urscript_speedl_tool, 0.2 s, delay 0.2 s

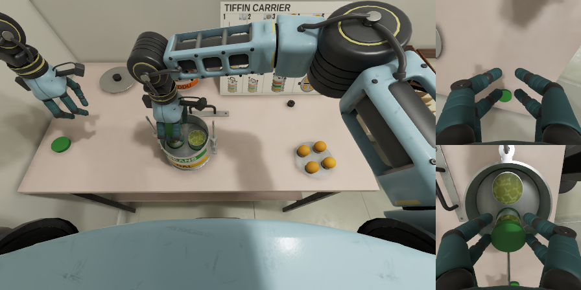R -116 438 276, 0 100 0, -9 0 -100, 43, tips 19 -30 131, 19 29 131, -19 34 132, -19 -34 131. L -397 415 326, 0 100 0, 32 0 -95, 17, tips 18 17 131, 19 -17 131, -19 -17 131, -19 17 131. Base. Head 0 63. Camera 576, 0 89 45, 100 0 0

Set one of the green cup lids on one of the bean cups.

speedl(in_tool([0.000, 0.000, 0.074, 0.00, 0.00, 0.00]), a=5) # right
rq_move(155) # right
set_thumb([0.000, 0.000, 0.000]) # right
set_index([0.000, 0.000, 0.000]) # right
set_middle([0.000, -0.005, -0.003]) # right
set_ring([0.000, 0.010, -0.005]) # right
speedl(in_tool([0.000, 0.000, 0.000, 0.00, 0.00, 0.00]), a=5) # left
rq_move(215) # left
set_thumb([0.000, 0.000, 0.000]) # left
set_index([0.000, 0.000, 0.000]) # left
set_middle([0.000, 0.000, 0.000]) # left
set_ring([0.000, 0.000, 0.000]) # left
set_base([0.000, 0.000, 0.00])
set_head([0.00, 0.00])
